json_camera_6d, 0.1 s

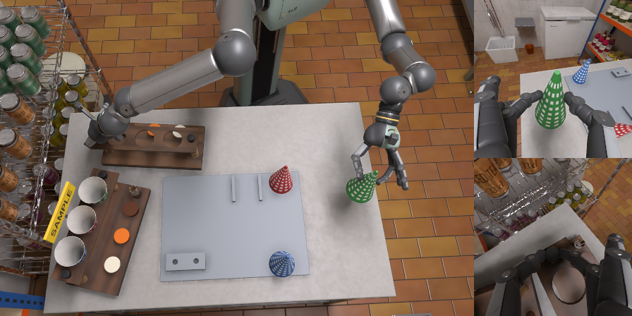R -432 -79 1201, -51 6 86, 47 -81 34, 19, tips 0 -20 145, 23 89 140, 0 16 146, -23 86 142. L 359 51 1057, -21 96 18, -97 -23 8, 32, tips 0 26 145, 23 -87 141, 0 -24 147, -23 -86 140. Base. Camera 1255, 1 -39 -92
{"right": {"position": [-0.432, -0.079, 1.201], "rotation": [-0.718, -0.579, -0.385, 0.473, -0.813, 0.341], "gripper": 0.019, "thumb": [0.000, -0.020, 0.145], "index": [0.023, 0.089, 0.140], "middle": [0.000, 0.016, 0.146], "ring": [-0.023, 0.086, 0.142]}, "left": {"position": [0.359, 0.051, 1.057], "rotation": [-0.123, 0.156, -0.980, -0.970, -0.230, 0.085], "gripper": 0.032, "thumb": [0.000, 0.026, 0.145], "index": [0.023, -0.087, 0.141], "middle": [0.000, -0.024, 0.147], "ring": [-0.023, -0.086, 0.140]}, "base": [0.000, 0.000, 0.000]}

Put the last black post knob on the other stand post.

{"right": {"position": [-0.431, -0.077, 1.206], "rotation": [-0.718, -0.580, -0.385, 0.473, -0.812, 0.342], "gripper": 0.004, "thumb": [0.000, -0.015, 0.143], "index": [0.023, 0.090, 0.140], "middle": [0.000, 0.009, 0.144], "ring": [-0.023, 0.090, 0.139]}, "left": {"position": [0.359, 0.051, 1.057], "rotation": [-0.122, 0.156, -0.980, -0.970, -0.230, 0.084], "gripper": 0.017, "thumb": [0.000, 0.021, 0.144], "index": [0.023, -0.087, 0.141], "middle": [0.000, -0.016, 0.145], "ring": [-0.023, -0.087, 0.140]}, "base": [0.000, 0.000, 0.001]}
